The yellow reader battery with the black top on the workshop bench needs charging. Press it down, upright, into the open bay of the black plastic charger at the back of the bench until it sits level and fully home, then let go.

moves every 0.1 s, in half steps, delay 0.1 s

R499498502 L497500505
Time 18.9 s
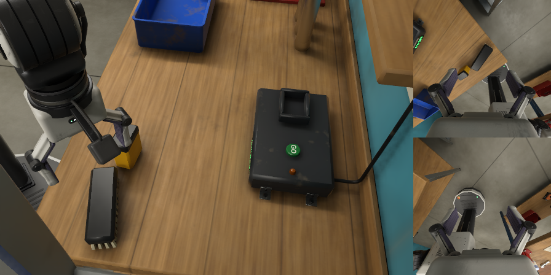C552 R343606273500600500419500441096e296548337 L460606322500600500419500441096e417580382

L496506512498496499500
L494518525496492495500
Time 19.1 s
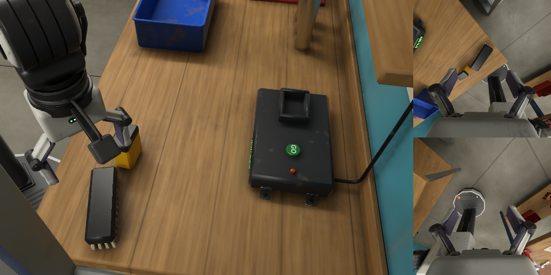C552 R343606273500600500419500441096e296548337 L460607322500600500419500441096e417580382

L489524536496488492500
R497498505 L489526541494486491500
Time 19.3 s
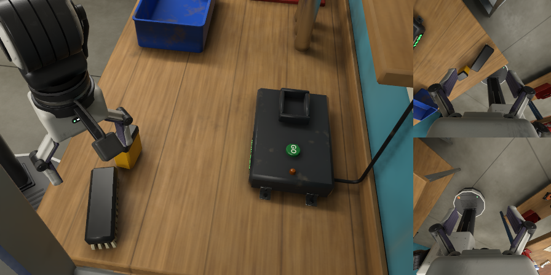C552 R343606272500600500419500441096e296548337 L460609325502600499421501438096e414572387

L490538552492482490500
L491556569491478489500
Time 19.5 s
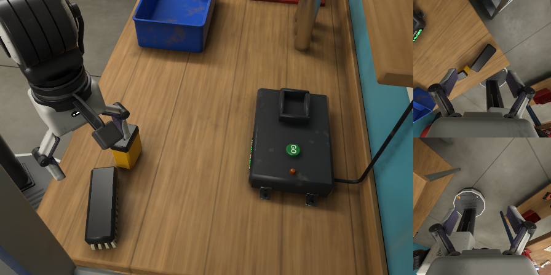C552 R342606273500600500419500441096e296548337 L459612329505600497425502434096e410564393

L486566583490476486500
R498498503 L481570589490474486500
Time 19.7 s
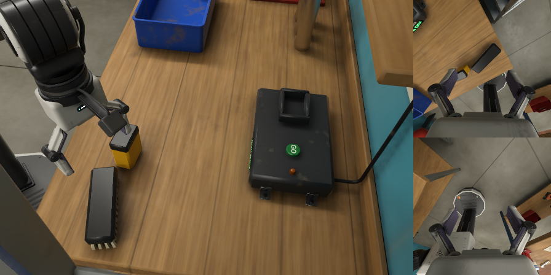C552 R343606273500600500419500441096e296548337 L458621339512599493433503426096e404554405

L481570589492474487500
L485570587492476487500
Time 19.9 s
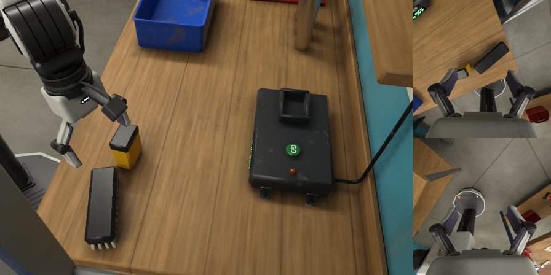C552 R343606273500600500419500441096e296548337 L456627346516598491439503421096e402551410

L485572587492474487500
L485572587492474487500
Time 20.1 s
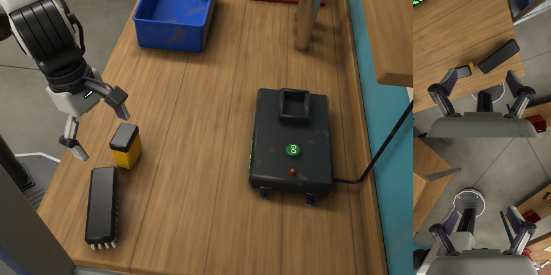C552 R342606273500600500419500441096e296548337 L455635355522597490446503416096e401548417

L486568583492474487500
L485562577492474487500
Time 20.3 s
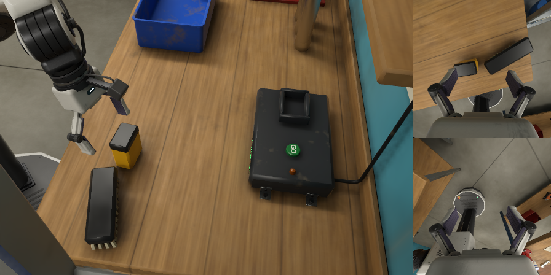C552 R343606273500600500419500441096e296549337 L453642364527596489455503411096e402546423

L487554567492474487500
L491544555492476487500
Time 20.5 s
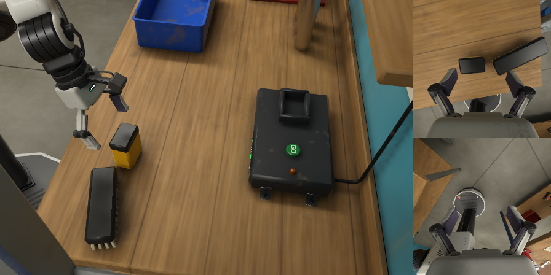C552 R343606273500600500419500441096e296549337 L452650373534593488465501406096e405545430

L493528534495482489500
L497510515
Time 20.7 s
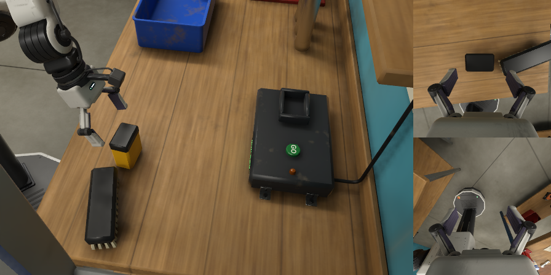C552 R343606273500600500419500441096e296549337 L451654377538592488472499404096e406546432

hold
hold
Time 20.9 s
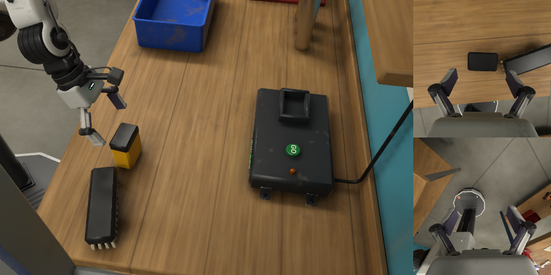C552 R343606273500600500419500441096e296549337 L451654377539591489473500404096e406546431

L499498502500500500500
hold
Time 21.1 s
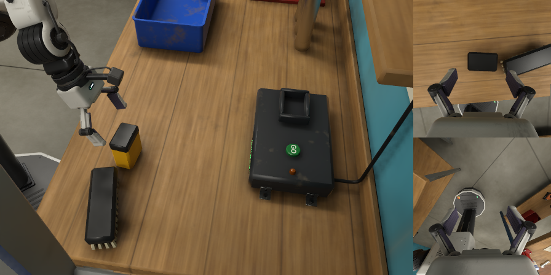C552 R343606273500600500419500441096e296549337 L451654377539591489473500404096e406546431

L502506501
L512526496
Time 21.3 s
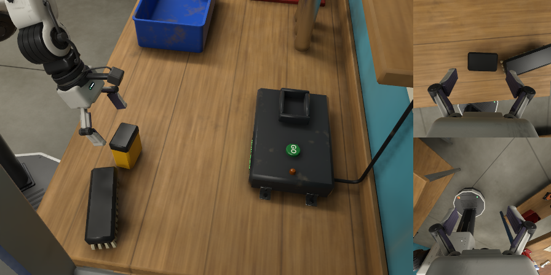C552 R343606273500600500419500441096e296548337 L451654377539591489473500404096e406546432

L522542493
L523546494
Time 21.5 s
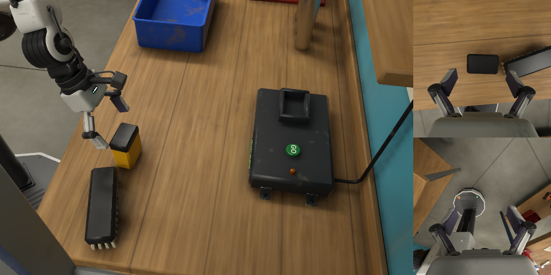C552 R342606273500600500419500441096e296548337 L453657377539591489473500404096e408547430

L520542497
L514534498
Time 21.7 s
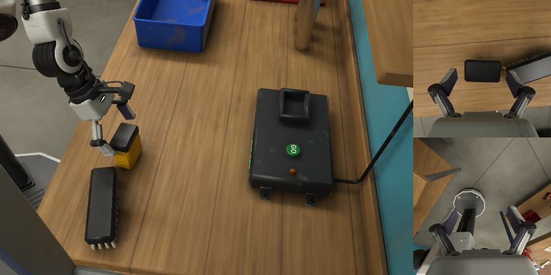C552 R343606273500600500419500441096e296549337 L456664376539592489473500404096e416551427

L508524499
L503510500
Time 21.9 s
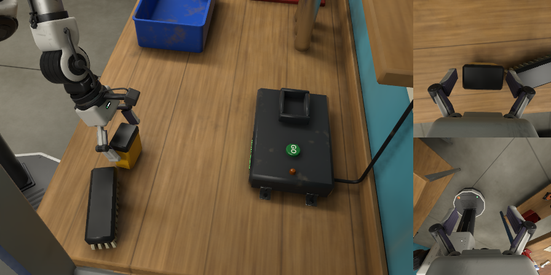C552 R343606273500600500419500441096e296548337 L457666376539591489473500404096e418553425

hold
hold
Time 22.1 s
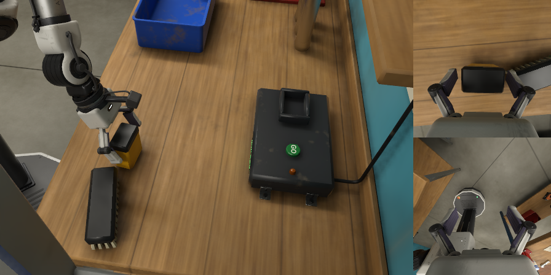C552 R343606273500600500419500441096e296548337 L457667375539591489473500404096e419553425

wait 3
L496498502
hold
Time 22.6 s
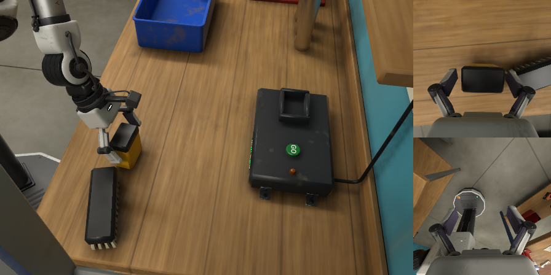C552 R343606273500600500419500441096e296548337 L457667375539591489473500404096e418553425

hold
hold
L499498502500500500460
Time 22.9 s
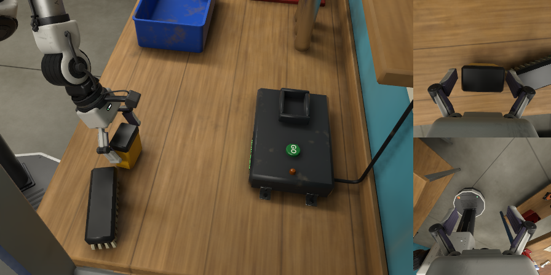C552 R343606273500600500419500441096e296548337 L457667376539591489473500404096e418553425

L499498502500500500460
L499498502500500500460
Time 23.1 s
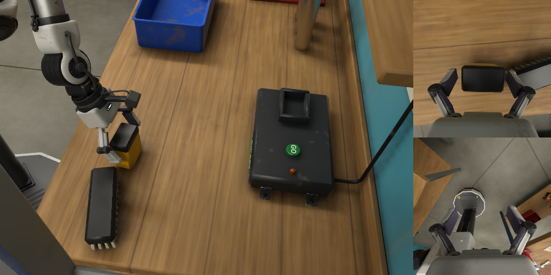C552 R343606273500600500419500441096e296548337 L457667376539591489473500404092e418553425

L498498503500500500460
L498500503500500500490
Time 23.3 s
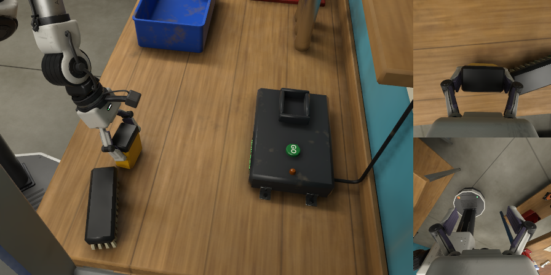C552 R343606273500600500419500441096e296548337 L457667376539591489473500404067e418553426

L499500502500500500490
L497490500500500500490
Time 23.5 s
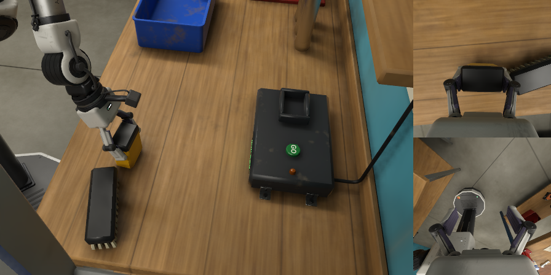C552 R343606273500600500419500441096e296548337 L457667376539591489473500404067e418553426

L497464500
L502434501
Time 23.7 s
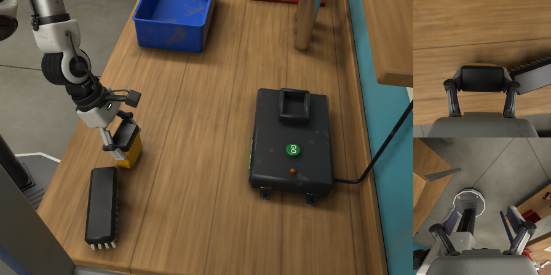C552 R343606273500600500419500441096e296548337 L457666376539591489473500404067e418553426

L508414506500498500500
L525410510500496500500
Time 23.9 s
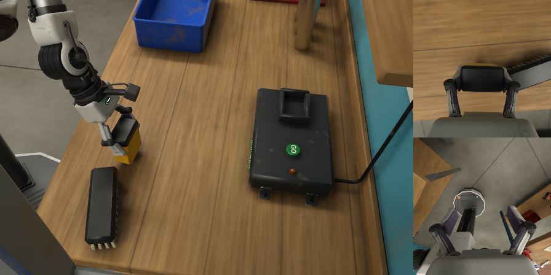C552 R343606273500600500419500441096e296548337 L458658376539592489473500404067e413549433

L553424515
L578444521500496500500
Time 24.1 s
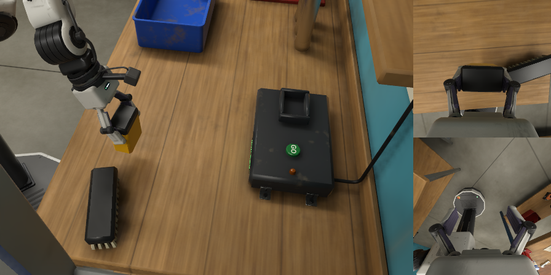C552 R342606273500600500419500441096e296548337 L460650377539592489474500403067e413548436

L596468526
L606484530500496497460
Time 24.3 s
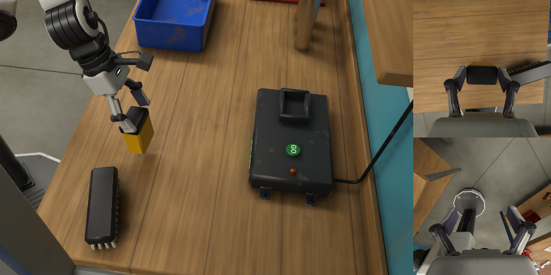C552 R342606273500600500419500441096e296548337 L467644379538592489475499403056e417550443

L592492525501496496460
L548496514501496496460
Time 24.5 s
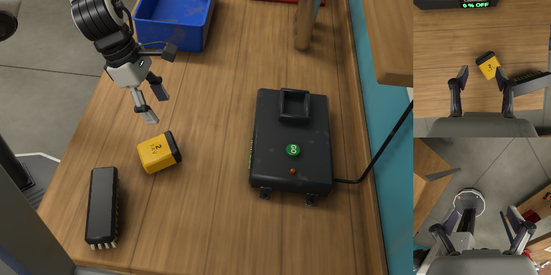C552 R343606273500600500419500441096e296549337 L481642382538592489476499403046e427557450

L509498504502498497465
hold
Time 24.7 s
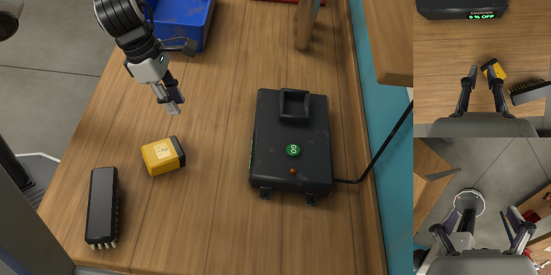C552 R343606273500600500419500441096e296548337 L485642383538592490477499403014e428558451

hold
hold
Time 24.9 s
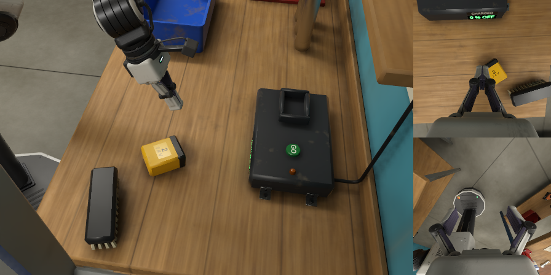C552 R343606273500600500419500441096e296548337 L485642383539592491477500403000e428557450

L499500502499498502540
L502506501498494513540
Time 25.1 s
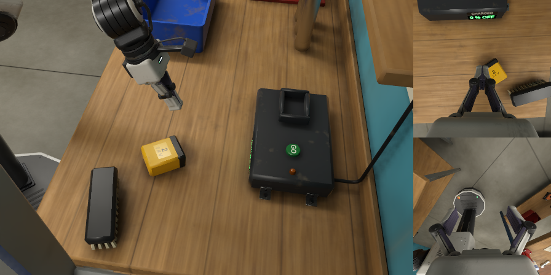C552 R343606273500600500419500441096e296548337 L485642383539592491477500403000e428557450

L503512500499488526540
L507518497498486530540
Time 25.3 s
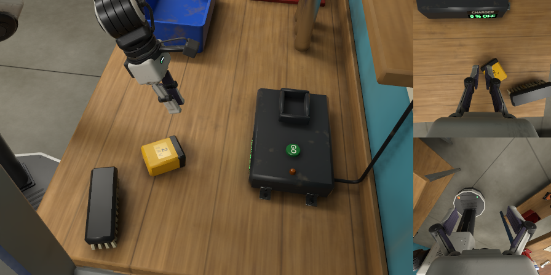C552 R343606273500600500419500441096e296548337 L485643383536593491479498402025e429558450

L508520496497486532540
L510522497497486532540
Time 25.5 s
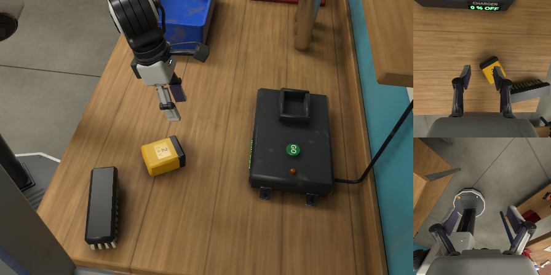C552 R343606273500600500419500441096e296548337 L486645383525596492484496401055e432560448

L507522497499484533500
L508522496497484532500
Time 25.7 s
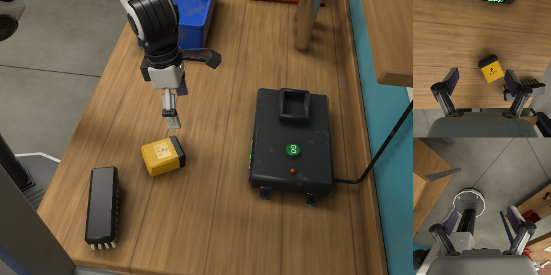C552 R343606273500600500419500441096e296548337 L487647383514599492490493401096e435563446

L508524496497486532500
L510524497497486532500
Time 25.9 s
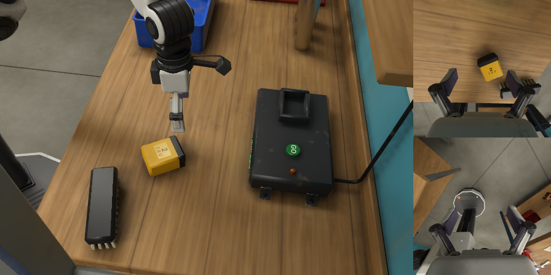C552 R343606273500600500419500441096e296548337 L488650382502600491497491400095e438567443

L510526497497484532500
L510524497497484532500
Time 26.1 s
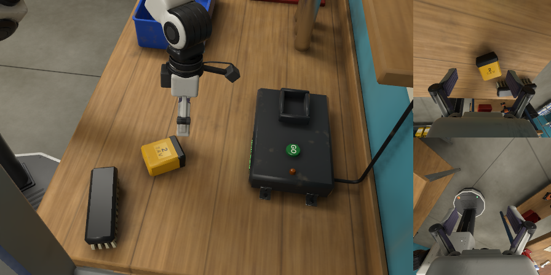C552 R343606273500600500419500441096e296548337 L489653382491599490503490401095e442571440

L508524496497486532500
L506522495499486533500
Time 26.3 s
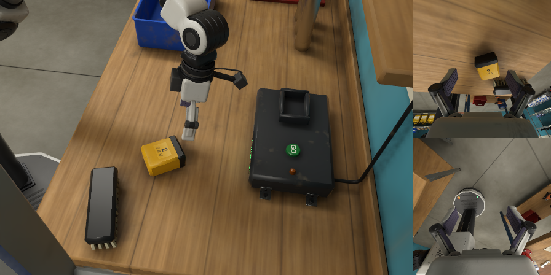C552 R343606273500600500419500441096e296548337 L491656381477596488512490401095e447578435

L502522494499486533500
L498520496497484532500
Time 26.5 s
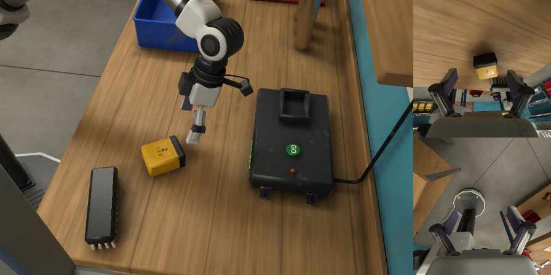C552 R343606273500600500419500441096e296548337 L492659380466593486518492402095e450584431

L493520495497484532500
L491516496497486532500
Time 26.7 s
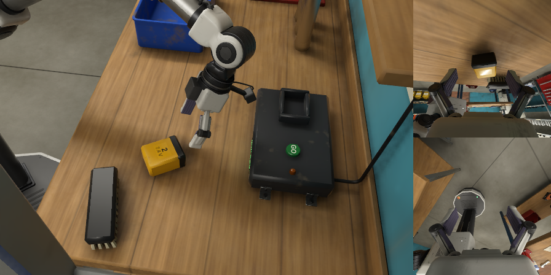C552 R343606273500600500419500441096e296548337 L492661380458589483523493403095e452587430

L486514495497486532500
L483510496496484534500
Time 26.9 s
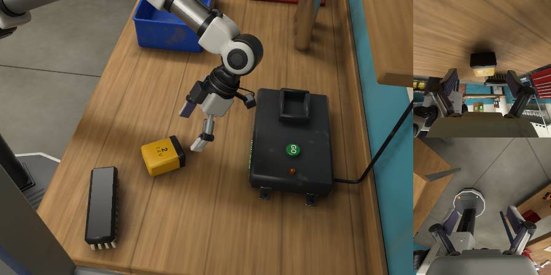C552 R343606273500600500419500441096e296548337 L492662379449584480529495404095e454592428

L483508496498486530500
L490504498498490520500
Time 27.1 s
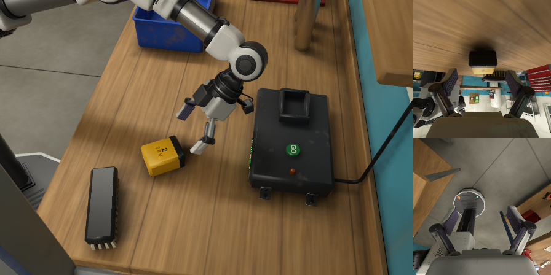C552 R343606273500600500419500441096e296548337 L490664379440577476535497406095e456597427

L493500500
hold
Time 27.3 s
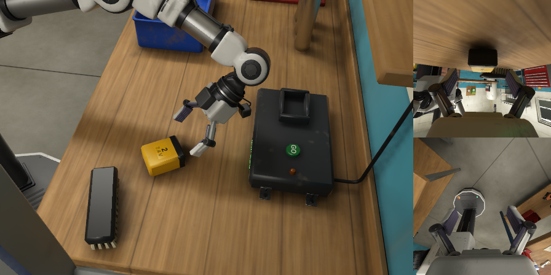C552 R343606273500600500419500441096e296548337 L489665378435571473538500408095e457601426

hold
hold
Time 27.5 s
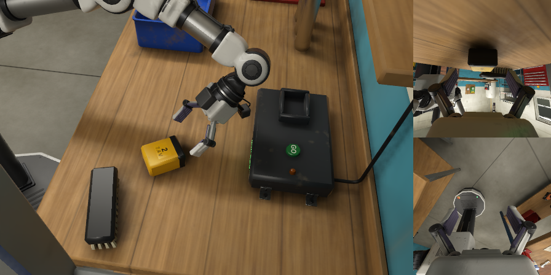C552 R343606273500600500419500441096e296548337 L489665378435570472539500408095e457601426

L497498500
hold
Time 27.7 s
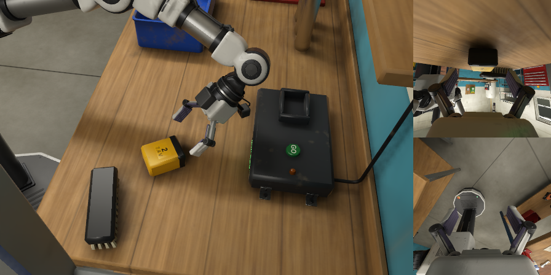C552 R343606273500600500419500441096e296548337 L489665378435571472539500408095e457601426

L496498499
hold
hold
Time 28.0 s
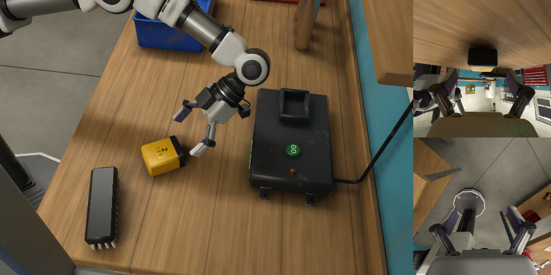C552 R343606273500600500419500441096e296548337 L489665378435571472539500408095e457601426

hold
L479514492
L462532485
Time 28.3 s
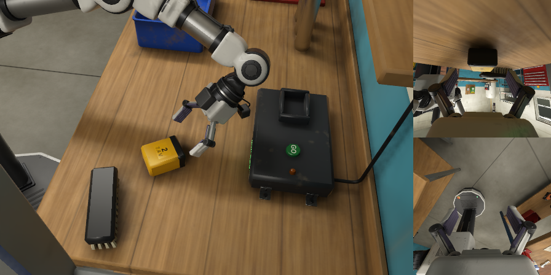C552 R343606273500600500419500441096e296548337 L489665378435571472539500408095e457601426

L457536485
L462532488
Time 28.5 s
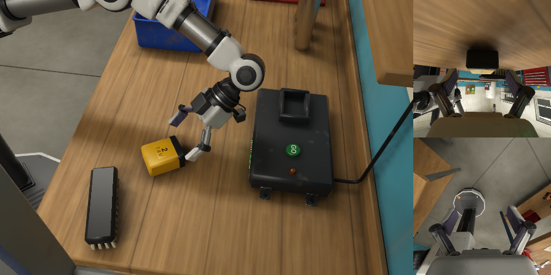C552 R343606273500600500419500441096e296548337 L486668377435571472539500408095e456599426

L468528490501500498500
L474522492
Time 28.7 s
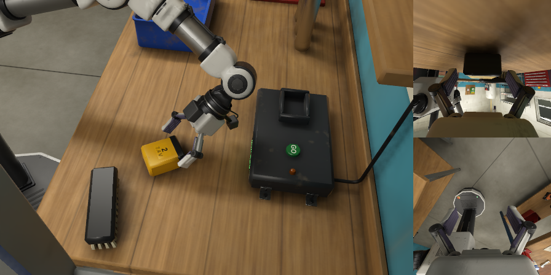C552 R343606273500600500419500441096e296548337 L482672375435571473539500408095e456598426

L483510496
L493502500500500500500
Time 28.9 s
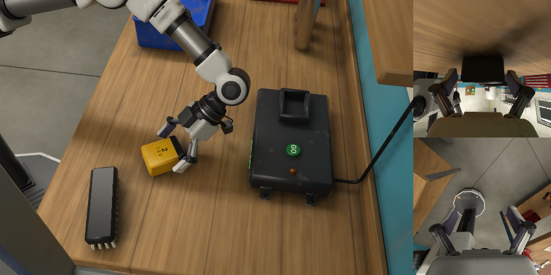C552 R343606273500600500419500441096e296548337 L479675374435571473539500408095e456598426

L497498500
hold
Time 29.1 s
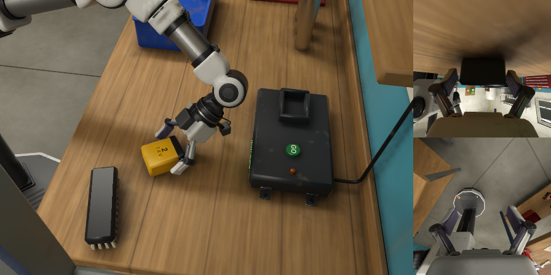C552 R343606273500600500419500441096e296548337 L479675374435571473539500408095e456598426

L497498500500500500460
L497498500500500500460
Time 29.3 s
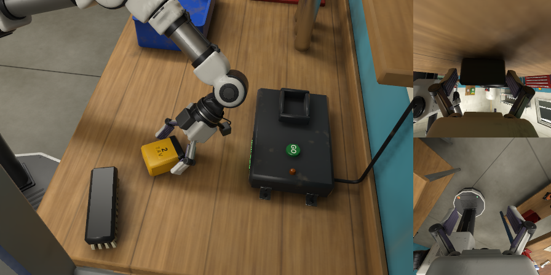C552 R343606273500600500419500441096e296548337 L479675374435571473539500408095e456598426

L497498500500500500460
L497496500500500500460
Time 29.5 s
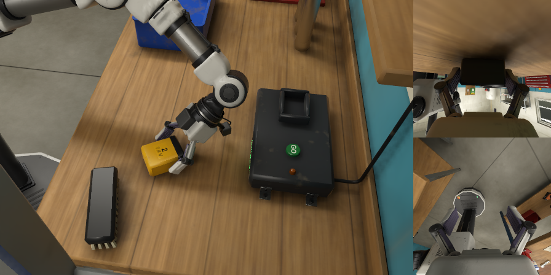C552 R343606273500600500419500441096e296548337 L479676374435571473538500408075e456598426

L496498502500500500490
L496498502500500500490
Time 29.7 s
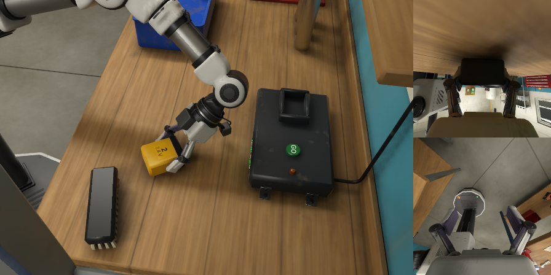C552 R343606273500600500419500441096e296548337 L479675374435571473538500408067e456598426

L496494502500500500490
L497478500
L497458500
